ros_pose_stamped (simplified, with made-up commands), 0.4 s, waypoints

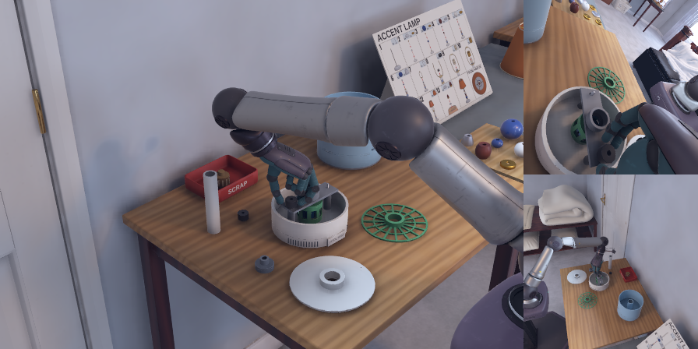R 555 114 95, 1 3 -100, -67 -75 -2, 27, tips 14 25 124, 24 67 125, 6 66 125, -10 42 57, -22 41 51. Base. Camera -273 967 867, 63 -59 -52, -69 -72 -2
pose: {position: {x: 0.5546, y: 0.1135, z: 0.0946}, orientation: {x: -0.934, y: 0.356, z: 0.002, w: 0.013}}
gripper: {position: 0.0265}
thumb: {thumb_x: 0.0141, thumb_y: 0.0249, thumb_z: 0.1240}
index: {index_x: 0.0237, index_y: 0.0665, index_z: 0.1253}
middle: {middle_x: 0.0059, middle_y: 0.0664, middle_z: 0.1248}
ring: {ring_x: -0.0104, ring_y: 0.0424, ring_z: 0.0565}
little: {little_x: -0.0218, little_y: 0.0412, little_z: 0.0514}
base: {forward: 0.0000, left: 0.0000, turn_left: 0.000}

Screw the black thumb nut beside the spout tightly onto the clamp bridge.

pose: {position: {x: 0.5540, y: 0.1141, z: 0.0946}, orientation: {x: -0.951, y: 0.309, z: 0.003, w: 0.014}}
gripper: {position: 0.0290}
thumb: {thumb_x: 0.0153, thumb_y: 0.0239, thumb_z: 0.1241}
index: {index_x: 0.0237, index_y: 0.0689, index_z: 0.1254}
middle: {middle_x: 0.0058, middle_y: 0.0685, middle_z: 0.1248}
ring: {ring_x: -0.0103, ring_y: 0.0422, ring_z: 0.0635}
little: {little_x: -0.0215, little_y: 0.0397, little_z: 0.0569}
base: {forward: 0.0000, left: 0.0001, turn_left: 0.000}
